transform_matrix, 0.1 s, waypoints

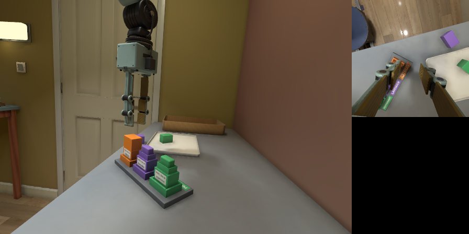R 742 129 147, -1 -1 -100, 95 32 -1, 51. Base. Camera 441 -385 252, 69 71 -15, 72 -69 8
matrix: -0.318 0.948 -0.011 0.742 0.948 0.318 -0.006 0.129 -0.003 -0.012 -1.000 0.147; gripper: 0.051
base: 0.000 0.000 0.000

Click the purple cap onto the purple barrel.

matrix: -0.463 0.887 0.001 0.763 0.887 0.463 0.006 0.159 0.005 0.003 -1.000 0.141
